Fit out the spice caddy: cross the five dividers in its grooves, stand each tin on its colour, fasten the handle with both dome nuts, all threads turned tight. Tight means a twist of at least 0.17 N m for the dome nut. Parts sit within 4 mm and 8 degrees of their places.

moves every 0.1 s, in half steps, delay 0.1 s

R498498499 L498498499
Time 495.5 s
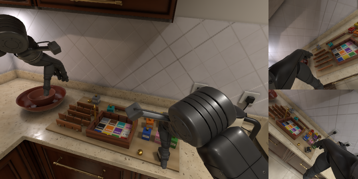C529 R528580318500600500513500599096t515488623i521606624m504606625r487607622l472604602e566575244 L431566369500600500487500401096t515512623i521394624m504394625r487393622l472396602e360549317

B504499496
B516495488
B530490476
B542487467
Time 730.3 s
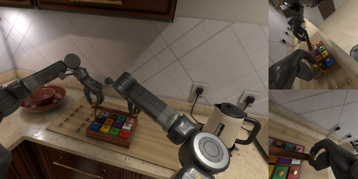C529 R509603381500600500559500581015t516532624i524561625m506563625r490542556l478541551e550575307 L458604396500600500403500524016t516468624i524437625m506437625r490457556l478458551e380582358

R501496496500498500500t501511497i499494498m500494498 L501496496500498500500t499492497i499504499m500504498
R501496496500494500500t500502500i500499500m500499500 L501496498500494500500t500498500i500501500m500501500
R500498494500486500500t500499500i500501500m500501500 L502496499500486500500t501501500i500499500m500499500e493492498
R498498494500474500500t500499500i500501500m500501500 L504496499501474502500t501501500i500498500m500498500
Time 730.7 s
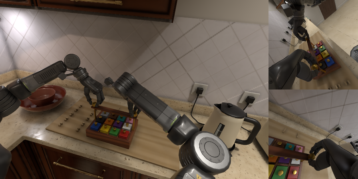C529 R509603381500600500555500583018t516531624i525563626m506565626r490542556l478541551e551575306 L458604396500600499402500519019t516470624i524436625m506437625r490457556l478458551e379582358

R501498496500456500500t500498500i499501500m500502500 L502498499501456502500t500501500i500498500m500497500
R499500498501426502500t500497500i499501500m500502500 L502500499501428502500t500501500i500497500m500497500
R501498498501404502500i500502499m500503499 L501498498502408499500i500499500
R501498496500392500500i500502499m500501499 L501498496502398499500e456464481
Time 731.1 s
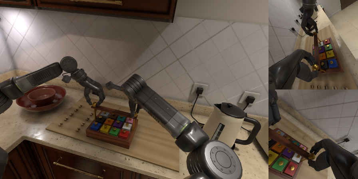C529 R509604381500600500513500599023t516528624i524565626m506567625r489542556l478541551e558580301 L458604396499600500403499475025t516473624i524434625m506434625r490457556l478458551e371579356

R503498497500390500500 L501498496499394498500
R502498499501390502500 L501498496499394498500
R502498501501390504500m500499500 L501498498500394500500m500499500r500500501e529448492
R500498500501392502500t500499500r500500502l500500502 L502498499500396500500
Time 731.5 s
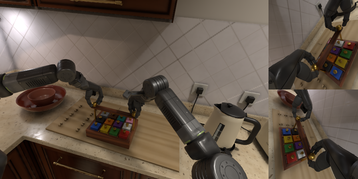C529 R510603381500600499441501581024t516528624i524567625m506568625r489542556l478541551e559586301 L458604396500600499445499416024t516473624i524434625m506433625r490457556l478458551e370570353

R500498500500390500500i500501500m501500500r501498506l500499503 L501496498500394500500t500501500r500501502l500501501
R498498499502390499500t499498500r500499505l501498506 L499498498500394500500i500499500e581464500
R498496499502404501500 L499496498501408502500r500501502l500501501
R498496499501446502500r500500502l501499504 L499496496501446502500l500500501
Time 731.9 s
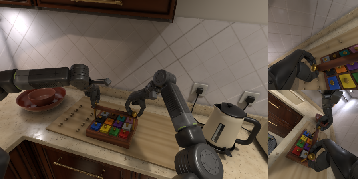C529 R510604381500600500402500520026t515526624i524568625m506567625r490541561l479540556e548587311 L459604396501600500512500401026t516474624i524433625m506433625r490458558l478459552e384562353

R497496497500482500500r500500502l500500502 Lt499500500i500499500r500500502l501502505
Rr500500502l500500502 L497498497r500503504
R499498496r500500502 L497498497500500500500t499501500m500499500r500503504l500500503
Rr500500502 Lr500502504l500500503
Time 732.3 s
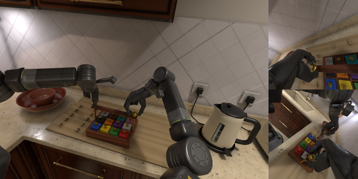C529 R510603381499600500401499512027t515526624i524568625m506567625r490541564l478539559e546586313 L458603396500600500521500402026t515474624i524433625m506432625r490461562l478461557e386561352

hold
Rt500501500r500499502 Lt500498500m500501500r500499503l501501503
R499498498t500504500i499497500m500496500r500499501 Lt500495500i500504500m500504500
R499498498501502498500 L499498496500502500500t500495500
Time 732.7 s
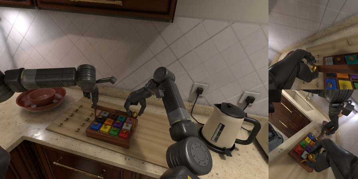C529 R510603381500600500401500512025t515527624i524567625m506567625r490540566l478539559e546586313 L458604396500600500521500402025t515473624i524433625m506433625r490460565l479461560e386561353

R502498499t500504500 L498498494501504502500t500495500m500504500
R502498499500504500500t500504500i500497500m500501500 Lt500501500i500504500m500504500
R502498499500506500500i500502500 L497498497500504500500m501500500
R501498498500508500500t500500499i500501500m500499500 L498498499500508500500i500502501
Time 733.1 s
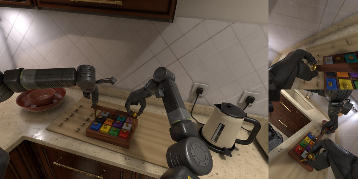C529 R510603381500600500401500515020t515531624i524566625m507566625r490540566l478539559e546586313 L458604396500600500518500402020t515471625i524437625m506436626r490460566l479461560e386561352

R499498498500518500500t500507498i499496499m500495499r500500499l500500499e515498488 L499498496500520500500t500492498i499501499m500503498l500500499
R497498497500532500500t501513496i499492499m499492498r500500497l501500497 L499498496500534500500t501485496i499505498m499507498r500500497l500500497
R499496496502562499500t501512497i499493499 L497498497499560498500i499504498l501500497
R499498496500588500500t502512497r500500497 L498498499499584498500t501486496i499506498m500507498r500500497e432528499
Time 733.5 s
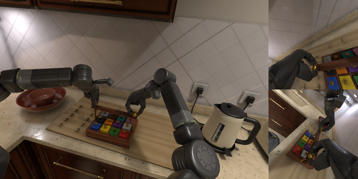C529 R510604381501600500407501538016t514533624i524565625m506564625r490540564l479539557e552587308 L458604396500600500494500400017t516469624i524437625m506436625r490460564l479461558e379564353

R499496496500604500500t502512496i499493498m500494498r500500497l501500498 L498498499500598500500i499506498m500507497r500500497l501499497
R498496499500608500500t502514495i499492497m500493497l500500498 L498498499500604500500t500484495i499507498m500508497
R498498499502608499500t502516494i499491497m500492496r500500497l500500498 L498498501499604498500t500482494i499508497m499509496r500500497
R498496499502608499500t503517494r500500497l500500498e507466486 L498496501499602498500t500481494r500500497l500500498
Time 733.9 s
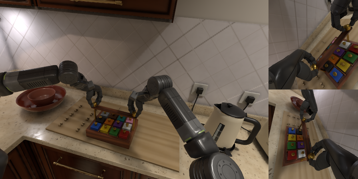C529 R510604381501600499456501590016t515533623i524565625m506563625r490540561l479539555e560585300 L458604395499600500431499428016t516469624i524438625m506437625r490460561l479460555e369572353

R498496499500610500500m500493497l500501498 L498496501499604498500l500500498
R498496501500610500500r500501498l500501498 L498496501500606500500r500499497l500500498e524536514
R498496501500610500500e454458537 L499496502499606498500
R498496501500606500500 L501496502499602498500l500499499
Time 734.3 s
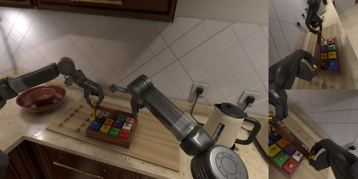C529 R510604381500600499530501595016t515532624i524564625m506562624r490540558l478540552e556577303 L458604395499600500400499492016t516468624i524438624m505437625r491460557l479460552e373579356

R500496500500574500500t502518494r500501499l500501499 L502496501499570498500
R500498500500536500500 L501498498500534500500r499499499l500499499
hold
Rr499501499
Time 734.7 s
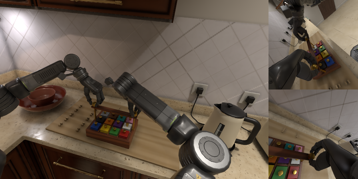C529 R510604381500600500560500580016t514532624i524564625m506562624r490541557l478541551e550574307 L458604396500600500403500524016t516468624i524438624m505437625r490459556l478459551e380581358

R502496499 L502496499500500500500t498482494r500498499l500499499
hold
hold
R499496498500496500500t503514496i499494499m500495499r500501499 L502498499501494502500t499486496i499506499m500507498
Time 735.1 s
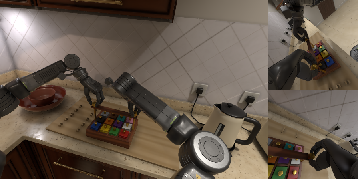C529 R510604381500600500560500580016t514532624i524564625m506562624r490542556l478541551e550574307 L458604396501600500403501524016t516468624i524438624m505437625r490457555l478458551e380581358

R499498498500490500500t501505499i500498500m500498500r500501500 L502498499498490501500t500495499i500502500m500502499
R499498498500478500500t500499500i500501500m500501500r500499500 L502498499498478501500t500501500i500499500m500499500r500501500
R498498499499462502500t500499500r500499500 L502498499500462500500t500501500m500499500
R499498498499432502500t500499499i500502499m500502499e534518471 L500498500501434502500t500501500i500498500m500498500
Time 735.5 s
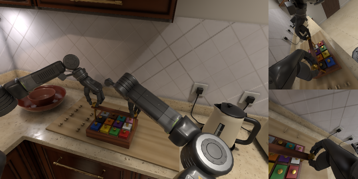C529 R510603381500600500548500588019t514530624i524565625m506564625r490542556l478541551e552576305 L458604396501600499400501509019t516471625i524437625m506436625r490458556l478458551e377581357

R499498496498406501500t500499500i500503500m500503500 L499498498501410502500t500501500i500497500m500497500
R501498496500392500500i500502500 L500496494500398500500t500502500i500497500e451464480
R501496496501390502500i500499500 L500496494500396500500
R501498498501390502500i500499500 L501498496499396498500i500501500
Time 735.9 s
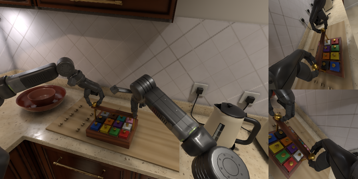C529 R510603381501600499481501598023t514529624i524567625m506566625r490541556l478541551e560582299 L458604396500600499416499446024t516473625i524433625m506433625r490458556l478458550e368574354

R502498499501388502500t500499500r500500502l500499501 L501498498500394500500t500501500i500501500r500501502l500501501
R500500500501388502500 L501498498500394500500t499501499i499500500r500501506l501502505e542446493
R500498500501388502500l500500501 L501496498500394500500i500498500m501499500r500501505l500502504
R499498498501388502500t500498500i500501500r500500502l501499502 L501496498500394500500t499501500l501502504
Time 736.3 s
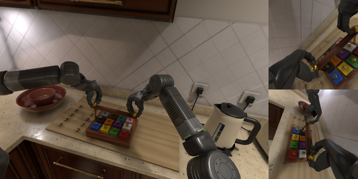C529 R510603381501600499418501557023t514528624i524566625m506567625r490541558l478541552e556587305 L458604396501600499473500404025t516474624i524434625m506433625r490459560l478460554e374565352

R498498499500394500500m500501500l501499505 L499496498500400500500r500500502l500501504
R498498499502430499500r500500502e445482541 L499498498501434502500r500500502
Rt501499500r500500502 L497498497501472502500r500500502l500499503
Rr500500502l500500502 Lr500500502l501500502
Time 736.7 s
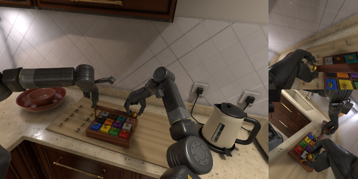C529 R510604381500600500401500510026t515526624i524567625m506568625r490541561l478540557e546585313 L458604396501600501520500402027t515474624i524432625m507432625r490459563l478461558e385561352

R498496494500500500500r500500502l500500502 L498498494r500500502
Rr500500502 Lr500500502
Rr500500502 Lr500500502
Rt500504500i500497500m500496500r500499503l501500501 Lt500495500i499504500m500504500
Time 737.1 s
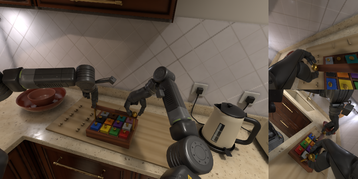C529 R510603381500600500401500510026t515526624i524567625m506568625r490541563l478540559e546585313 L458604396500600500520500402027t515474624i524432625m507432625r490459565l479461560e386561352

R498498499500502500500r500499503 L499498496501502502500
R499498498500504500500t500504500i500497500m500496500 Lt500495500m500504500
Rt500504500i500497500m500496500 L500496494500504500500t500495500i500504500m500505500
R499498498500504500500t500499500i500497500m500501500 L500498494498504501500t500499500i500499500m500501500
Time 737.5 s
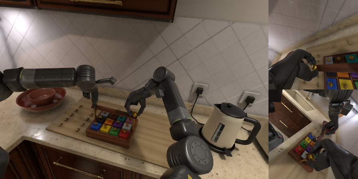C529 R510603381500600500401500512019t515530624i524564625m506565626r490540566l479539559e546585313 L458604396500600500518500402019t515469625i524435625m507435626r490459566l479461560e386561352

R499498496500506500500i500496500 L501498496498506501500t500492498i500503499m500504498r500500499l500500499
R499498496500516500500t500501499i499501500m500499499 L499498496500514500500t501486495i499507498m499508496r500500497l500500497
R499498496500528500500t500509498i499498499m500495499r500500499l500500499 L499498496500528500500t501482493i498510497m499511495l501500497e475502498
R499498498500552500500t501514497i499496499m500492498r500500497l500500497 L499498496500552500500t501489496i499506498m500507497r500500497
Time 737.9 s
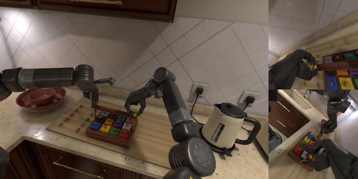C529 R510603381500600500403500522019t515530624i524563625m506565625r490540566l479539559e549586311 L458604395499600500509500400016t516467624i524436625m506436625r490459563l479461557e383561352

R501498498499580498500t501513497i499494499 L499498498500578500500t500490497r500500497l501499497
R499498496499600498500t502513496i499494498m500493497r500500497e556498444 L499496498499596498500
R499498496502608499500t502513496i499493498m500492497r500500497l501501498 L499496496499604498500r500500497
R499498496502608501500t502515495i499492497m500491496l501501498 L499496496499604498500r500500497l500500498
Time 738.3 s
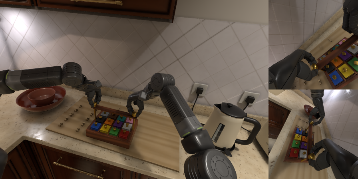C529 R510604381501600499435501576016t515532624i524562625m506564625r490540562l479540556e559586301 L458604395499600500449499414016t515468624i524437625m506435625r490459560l479460554e370567352

R499498496501608502500t502517494m499490496r500500497l501501498e511464480 L499498498500602500500t501487495i499506498m500508497l500500498
R499498496500608500500t502518494i498492497r500500497l500500498 L499496498502604499500t501485495i499507498m500509497r499499497l500500498
R499498496500608500500l500500498 L499496498501604498500t502483494i499507498m500510496l500499499
R499498498500608500500i498491497r500501497l500500498 L501496498499604498500l500499499
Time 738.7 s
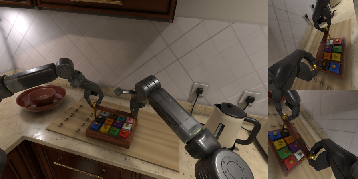C529 R509604381500600500504500600015t515533624i524563625m505563625r490540559l479540553e559578299 L458604396500600500405500468016t515468624i524437624m506436625r490459557l479460552e369577355

R499498498500610500500 L501496498500604500500r500499499e570520521
R501496498500588500500e449470540 L503496495502584499500l500499499
R501496498500548500500r500501499l500501499 L503496495502546499500
hold
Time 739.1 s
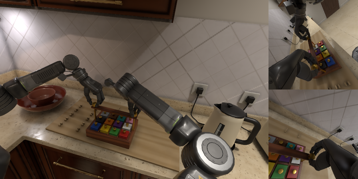C529 R509604381500600500558500581015t514532624i524562625m505563625r490541557l479541552e551573306 L458604396501600500403501523016t517468624i524438624m506437624r490458556l478459551e379580357

hold
Rt503517494r499501499
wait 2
R501496496
R503496495 Lt499482494m499508497r500499499
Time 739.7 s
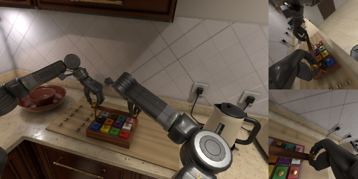C529 R509604381500600500559500581015t515532624i524562625m505563625r490542556l478542551e550573306 L458604396501600500403501524016t517468624i524438624m506437624r490458556l478458551e379580357

hold
hold
R503496495500496500500t501509498i499496499m500495499 L501496496501496502500t500491497i499503499m500504498
R503496495500490500500t499500500i500499500m500499500 L501496498499490502500t501500500i501500500m501500500r500501500
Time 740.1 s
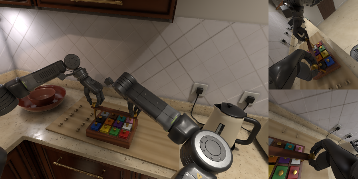C529 R509604381500600500558500582015t515532624i524563625m505563625r490542556l478542551e551573306 L458604396501600500403501523016t516468624i524438624m505437625r490457556l478458551e379580357

R501496496500478500500t500499500i500501500m500501500 L501496498499478502500t501501500i500499500m501499500
R501498496500462500500t499499500i500501500m500502500 L501496498501462502500t501501500i500498500m501498500
R501498496500434500500t500498500i500502500m500503500 L499498498501434502500t500501500i499497500m500498500
R501498496501408502500t500498500i500502500 L499498496500410500500i500498500m500498500
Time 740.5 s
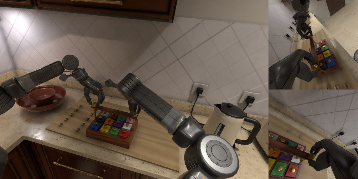C529 R510603381500600499526501597021t515530624i525566625m505566625r490542556l478542551e555576303 L458604396499600499401499488022t516472624i524435625m506434625r490458556l478458551e374579356

R501498498501394502500t500498499i500502499m500502499e537534469 L499498496502400499500t501501500
R501498498501392502500 L501498496502396499500i500501500
R502498499501392502500t500499500i499500499 L501498498500396500500t500502500i500500501r500500503l500501502
R502498499501390502500i500499500 L501498498499394498500i500499500m500499500r500501504l500501504e520446489
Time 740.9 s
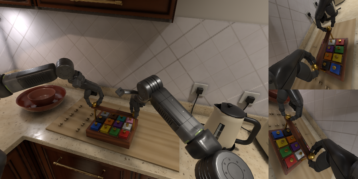C529 R510603380500600499462501592024t515528623i525567624m505568625r490542556l478542551e561583299 L458604396500600500427499432023t517472624i524435625m506434625r490458556l478459551e368571353

R500498500500388500500m500499500 L501498498500394500500i500499500r500501503l500501503
R500498500502390499500t500499500r500499502l500499501 L499498498500394500500t499501500i500499500r500502503l501502503
R498498499502388501500 L501496498500394500500i500499500r500502503l501502503e580456498
R498498499501396502500 L499498498500400500500t499501500r500502503l501501503
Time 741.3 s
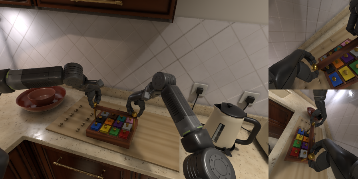C529 R510603381500600499408500540024t515527624i525566625m505567625r490541557l478541552e553586307 L458604396501600499491500400026t516474624i524433625m506433625r490460561l479461555e378562352

R498498499500432500500l500500501 L499496496501434502500i500499500r500500502
Ri499501500m501501500r500500502l500500503 L499498496501472502500r500500502l500500502
R499496496501496498500i499501501
Rt500499501r500499506l501500503 Lr500500502l500500502
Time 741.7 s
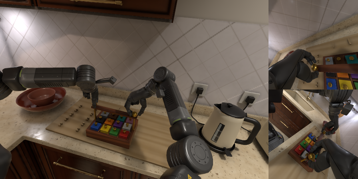C529 R510603381500600500401500511026t515527624i524567625m506568625r490541560l478541555e546585313 L458604396500600500521500402027t515474624i524432625m506433625r490461564l479461558e386559351

Ri500501501
R499498498500500500500r500499505l500500502 Lr500499501
Rt500503500i500497500m500498501r500500503l501498504 Lt500498500i500501500m500502500r500499501
R498498499t500506500i500494500m500496501 L498498499500502500500t500495500i500504500m500504500
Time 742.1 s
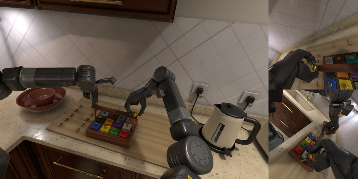C529 R510603381500600500401500511026t515526625i524567626m506568625r490540565l478540558e546585313 L458604396500600500521500402026t515474624i524432625m506433625r490460565l479461559e386559351

R498500499502502499500t500506500i500494500l501499502
R499500498502504499500t500505500i500494500m500494500 L499496496500504500500t500496500i500504500m500504500
R502498499500504500500t500501499i499498499m500499499 Lt499501500i500504500m500501500
R500498500500506500500t501508497i499494498m500496498r500500499l500500499 L499498498500506500500t499500500i499500500
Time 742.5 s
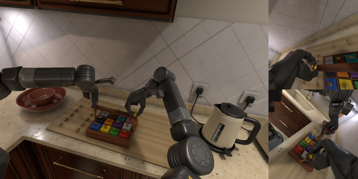C529 R510603381500600500401500512019t515530625i525563626m506564626r490540566l479539559e546585312 L458604395500600500519500402020t516471625i524436625m506436625r490460566l479461559e386559351

R499500498500510500500t502516495i498491497m500492496r500500497l500500497 L499498498500510500500t500492498i499503499m500504498r500500499l500500499
R501498496500522500500t502521493i498488496m500490496l501500497e521500484 L499498496500522500500t501484495i498506498m500507497r500500497l501500497
R499498498500538500500r500500497 L499498496500538500500t502480493i499509497m499509496
R499498498499566498500r500500497l501501498 L499498498500564500500t502482494r500500497
